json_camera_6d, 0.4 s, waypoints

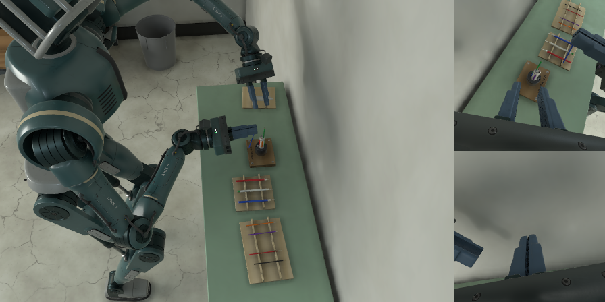R 77 -63 1288, 98 -18 -3, 13 78 -61, 2. L 106 -150 1375, 22 95 21, -94 26 -20, 28. Base. Camera 1154, 0 -62 -79
{"right": {"position": [0.077, -0.063, 1.288], "rotation": [-0.130, -0.601, -0.789, 0.126, 0.779, -0.614], "gripper": 0.002}, "left": {"position": [0.106, -0.150, 1.375], "rotation": [0.246, 0.151, -0.957, -0.944, 0.262, -0.201], "gripper": 0.028}, "base": [0.000, 0.000, 0.000]}

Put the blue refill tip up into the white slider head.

{"right": {"position": [0.087, -0.096, 1.317], "rotation": [-0.314, -0.560, -0.767, 0.099, 0.784, -0.613], "gripper": 0.000}, "left": {"position": [0.106, -0.150, 1.375], "rotation": [0.246, 0.151, -0.957, -0.944, 0.261, -0.201], "gripper": 0.028}, "base": [0.000, 0.000, 0.000]}
